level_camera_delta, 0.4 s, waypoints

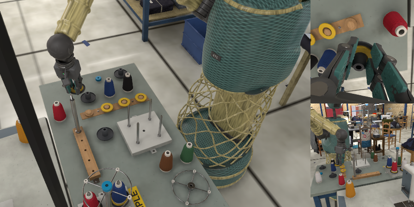R -283 813 878, 2 98 20, -99 -1 15, 26. Base. Camera 980, 4 71 70, 100 -6 0

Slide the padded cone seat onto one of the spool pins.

R638458420500511499496 B500500500
